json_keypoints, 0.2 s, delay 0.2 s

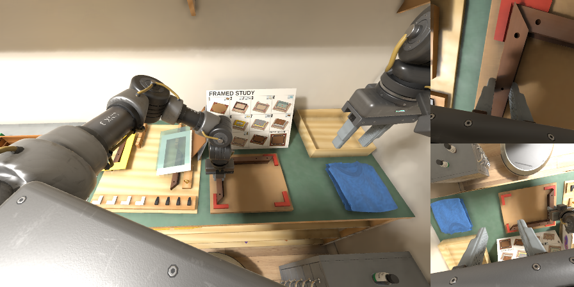R 450 -170 462, 0 0 -100, -42 91 0, 50. L 470 135 52, 0 0 -100, 38 -93 0, 24. Base. Head 20 52. Camera 121 25 763, 58 21 -79, 34 -94 0
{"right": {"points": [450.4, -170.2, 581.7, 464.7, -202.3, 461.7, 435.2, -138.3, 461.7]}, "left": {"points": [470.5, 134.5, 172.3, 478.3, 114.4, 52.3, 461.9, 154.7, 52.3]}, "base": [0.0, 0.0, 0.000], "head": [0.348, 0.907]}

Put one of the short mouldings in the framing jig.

{"right": {"points": [450.3, -169.8, 581.8, 464.6, -202.0, 461.7, 435.1, -137.9, 461.8]}, "left": {"points": [470.4, 135.5, 162.0, 473.8, 126.3, 42.0, 466.2, 144.8, 42.0]}, "head": [0.347, 0.907]}
